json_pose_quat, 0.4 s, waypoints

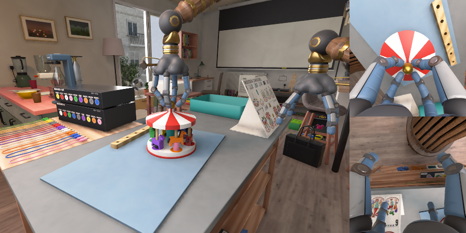R 407 11 130, 0 0 -100, 0 100 0, 195, tips 0 -110 179, 109 0 179, 0 109 179, -109 0 179. L 447 542 197, 0 0 -100, 26 97 0, 38, tips 0 29 178, 28 0 178, 0 -29 179, -28 0 179. Base. Camera -259 548 346, 96 -3 -28, -3 -100 0
{"right": {"position": [0.407, 0.011, 0.130], "rotation": [0.001, 0.000, -1.000, 0.001], "gripper": 0.195, "thumb": [0.000, -0.110, 0.179], "index": [0.109, 0.000, 0.179], "middle": [0.000, 0.109, 0.179], "ring": [-0.109, 0.000, 0.179]}, "left": {"position": [0.447, 0.542, 0.197], "rotation": [0.001, 0.131, 0.991, 0.001], "gripper": 0.038, "thumb": [0.000, 0.029, 0.178], "index": [0.028, 0.000, 0.178], "middle": [0.000, -0.029, 0.179], "ring": [-0.028, 0.000, 0.179]}, "base": [0.000, 0.000, 0.000]}

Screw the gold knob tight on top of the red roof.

{"right": {"position": [0.408, 0.011, 0.130]}, "left": {"rotation": [-0.002, 0.115, 0.993, -0.001], "gripper": 0.037, "ring": [-0.029, 0.000, 0.179]}}
